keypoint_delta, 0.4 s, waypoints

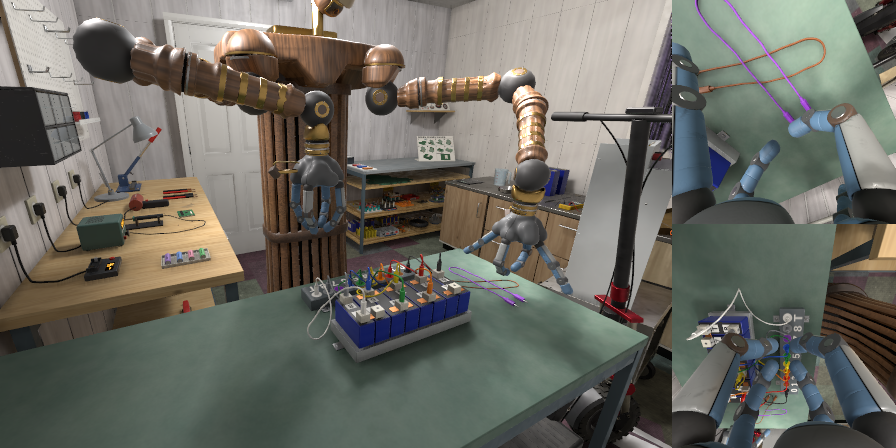R -45 280 803, 0 100 0, 31 0 95, 31, tips 0 -25 179, 25 0 179, 0 25 179, -25 0 179. L 503 436 840, -1 100 1, 83 1 55, 24, tips 0 22 163, 143 0 160, 0 -22 163, -146 0 157. Base. Camera 529, 0 33 94, 100 -1 0

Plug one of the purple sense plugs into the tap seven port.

R500500500501501504498501496t500500500i500500500m500500500r500500500 L507496481500500492502501507t500500500i504500496m500500500r500500500 B500500500
